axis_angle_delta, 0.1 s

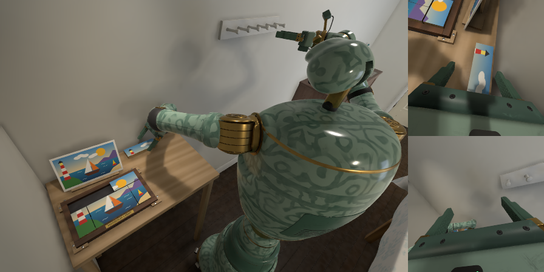R 441 -1 626, 54 84 -7, 82 -55 -16, 110. L 413 556 57, -38 58 -73, 84 55 0, 93. Camera -378 422 827, 73 -16 -66, -11 -99 11

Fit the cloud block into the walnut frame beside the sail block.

right position: 0.0 0.0 0.0
left position: -0.3 0.8 -1.4; rotation: 1.00 -0.08 -0.04 0.6
